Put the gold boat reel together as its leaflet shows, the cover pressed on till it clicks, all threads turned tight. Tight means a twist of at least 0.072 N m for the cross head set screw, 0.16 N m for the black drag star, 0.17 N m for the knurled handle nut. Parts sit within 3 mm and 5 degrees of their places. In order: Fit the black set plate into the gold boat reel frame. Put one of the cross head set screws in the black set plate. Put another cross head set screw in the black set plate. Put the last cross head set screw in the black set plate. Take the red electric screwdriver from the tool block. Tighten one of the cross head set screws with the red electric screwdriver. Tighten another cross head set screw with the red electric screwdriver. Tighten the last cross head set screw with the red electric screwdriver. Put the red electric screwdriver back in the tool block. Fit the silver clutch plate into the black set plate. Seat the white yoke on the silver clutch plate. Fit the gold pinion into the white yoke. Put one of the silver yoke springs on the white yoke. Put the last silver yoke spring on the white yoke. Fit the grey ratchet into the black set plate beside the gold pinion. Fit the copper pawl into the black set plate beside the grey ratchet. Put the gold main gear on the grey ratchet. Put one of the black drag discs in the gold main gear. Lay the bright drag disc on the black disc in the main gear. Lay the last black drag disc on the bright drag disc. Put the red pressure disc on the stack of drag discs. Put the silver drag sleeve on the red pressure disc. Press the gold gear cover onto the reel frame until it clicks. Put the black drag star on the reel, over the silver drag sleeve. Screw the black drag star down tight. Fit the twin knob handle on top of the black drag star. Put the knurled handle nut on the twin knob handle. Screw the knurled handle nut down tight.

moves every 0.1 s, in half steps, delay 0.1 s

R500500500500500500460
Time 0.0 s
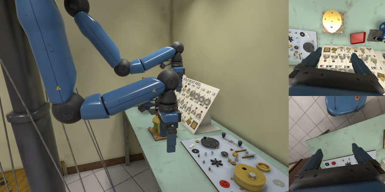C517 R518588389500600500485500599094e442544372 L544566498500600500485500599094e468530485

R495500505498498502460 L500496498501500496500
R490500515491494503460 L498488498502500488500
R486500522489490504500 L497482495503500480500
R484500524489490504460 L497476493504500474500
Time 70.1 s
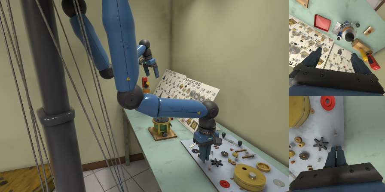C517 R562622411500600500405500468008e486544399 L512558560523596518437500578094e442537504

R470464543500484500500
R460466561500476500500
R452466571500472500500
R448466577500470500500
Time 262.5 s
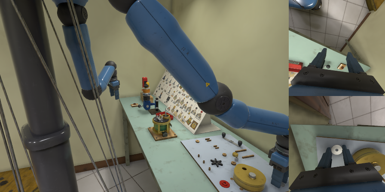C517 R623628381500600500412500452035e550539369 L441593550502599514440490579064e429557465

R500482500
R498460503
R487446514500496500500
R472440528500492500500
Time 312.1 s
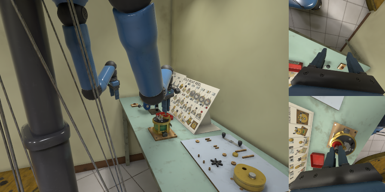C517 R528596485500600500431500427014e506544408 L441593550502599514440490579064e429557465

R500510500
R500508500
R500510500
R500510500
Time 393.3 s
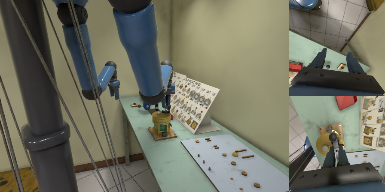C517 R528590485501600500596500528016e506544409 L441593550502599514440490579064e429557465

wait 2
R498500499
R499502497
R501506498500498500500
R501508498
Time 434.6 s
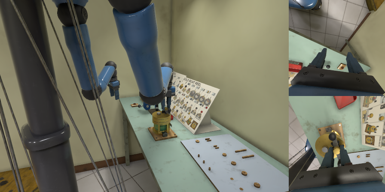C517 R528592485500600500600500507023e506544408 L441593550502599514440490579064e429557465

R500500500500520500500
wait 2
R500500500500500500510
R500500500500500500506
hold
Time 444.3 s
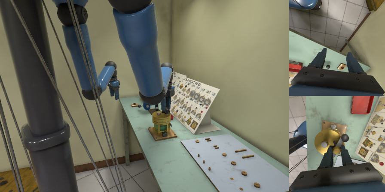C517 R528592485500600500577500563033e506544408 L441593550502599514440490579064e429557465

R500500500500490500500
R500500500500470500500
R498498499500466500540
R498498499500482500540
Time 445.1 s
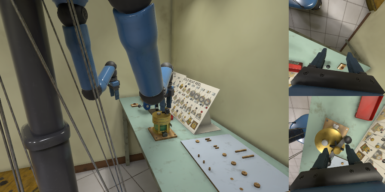C517 R528592485500600500564500577061e506544409 L441593550502599514440490579064e429557465

hold
hold
hold
hold
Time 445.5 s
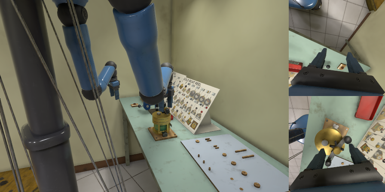C517 R528593485500600500565500576076e506544409 L441593550502599514440490579064e429557465

R501498498500494500500
R501498498500482500500
R500500500500476500500
R500500500500476500500
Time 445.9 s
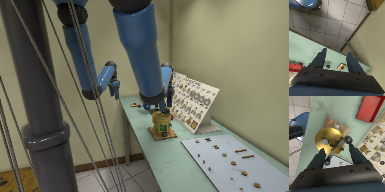C517 R528592484500600500558500582076e506544408 L441593550502599514440490579064e429557465

R500500500500474500500
R500500500500474500500
R498500499500476500500
R498498499500476500500
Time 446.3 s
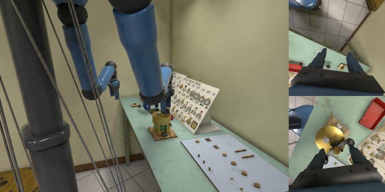C517 R528593485500600500541500591076e506544409 L441593550502599514440490579064e429557465

R500498500500474500500
R500498500500474500500
R500498500502480501500
hold
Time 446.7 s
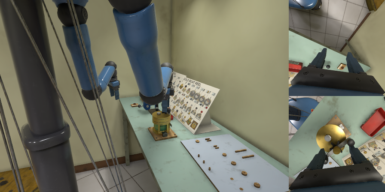C517 R528592485500600500523500597076e506544408 L441593550502599514440490579064e429557465

R500500500500502500500
R500500500500512500500
R498500499500514500500
hold
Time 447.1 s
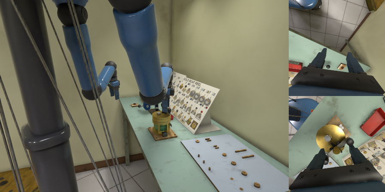C517 R528592485500600500528500596076e506544408 L441593550502599514440490579064e429557465

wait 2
R500498500500500500460
R500498500500500500460
R500500500500500500460
hold
R500500500500500500460
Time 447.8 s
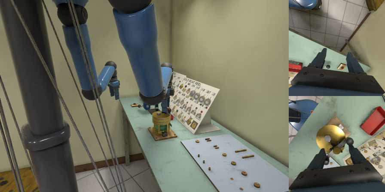C517 R528592485500600500528500596066e506544408 L441593550502599514440490579064e429557465

R500498500500500500460
R501498498500500500463
hold
R500500500
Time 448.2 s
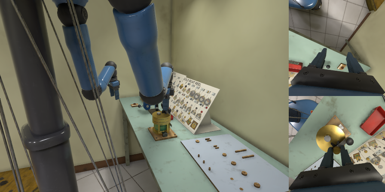C517 R528592485500600500528500596022e506544408 L441593550502599514440490579064e429557465

hold
R500500500500516500500
R500500500500544500500
R500500500500564500500
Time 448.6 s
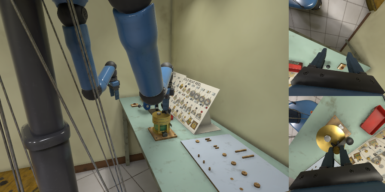C517 R528592485500600500537500593022e506544408 L441593550502599514440490579064e429557465

R500500500500572500500
R500500500500572500500
R500500500500570500500
R500500500500554500500
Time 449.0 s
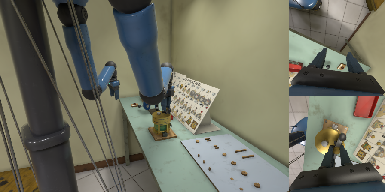C517 R528592485500600500579500562023e506544408 L441593550502599514440490579064e429557465

R500500500500526500500
hold
hold
hold
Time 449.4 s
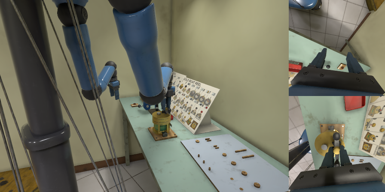C517 R528592485500600500589500546022e506544408 L441593550502599514440490579064e429557465

hold
R500500500500526500500
R500500500500548500500
R500500500500536500500
hold
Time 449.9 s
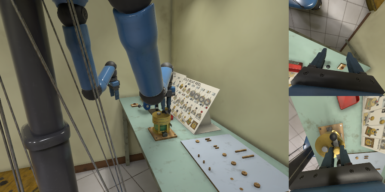C517 R528592485500600500596500528023e506544408 L441593550502599514440490579064e429557465

hold
R501500498500504500510
R501500498500502500507
hold
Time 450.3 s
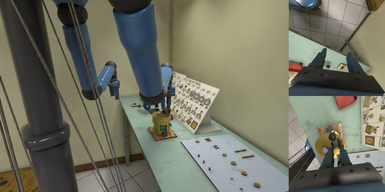C517 R528592485500600500597500525023e506544408 L441593550502599514440490579064e429557465

hold
R498496499
R498478499
R498460499501502498531
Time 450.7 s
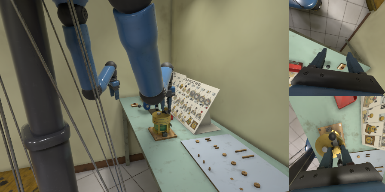C517 R528592484500600500597500524029e506544408 L441593550502599514440490579064e429557465

R498454492504502498500
R495454481508500498500
R491456464516500496500
R487458451522500494500
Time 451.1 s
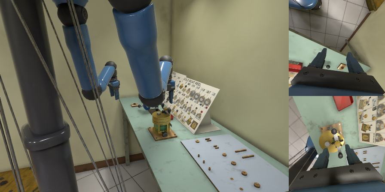C517 R527581482502600506597497524060e506546406 L441593550502599514440490579064e429557465

R485458443525500494500
R484456444525500494500
R485460450522500494500
R488468458519500495500
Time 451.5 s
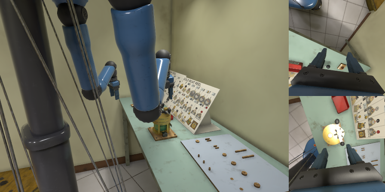C517 R524572469507597524597488522060e501554390 L441593550502599514440490579064e429557465

R490476469514500496500
R494482478509500496500
R497490489
hold
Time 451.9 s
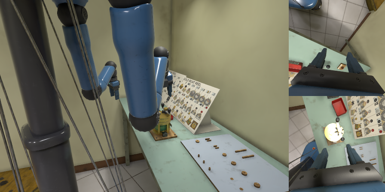C517 R522567463510594534596482521060e498557380 L441593550502599514440490579064e429557465

hold
hold
hold
hold
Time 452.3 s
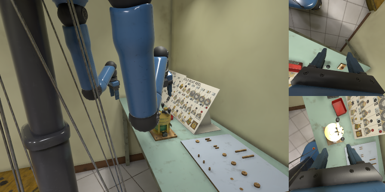C517 R522567463510594534596483521060e498557380 L441593550502599514440490579064e429557465

hold
hold
hold
hold
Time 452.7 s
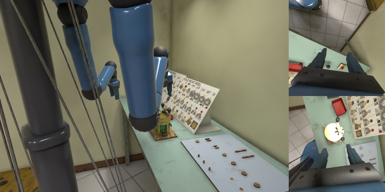C517 R522567463510594534596483521060e498557380 L441593550502599514440490579064e429557465

hold
hold
hold
hold
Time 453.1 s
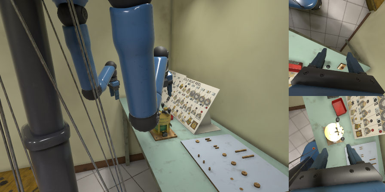C517 R522567463510594534596483521060e498557380 L441593550502599514440490579064e429557465

done
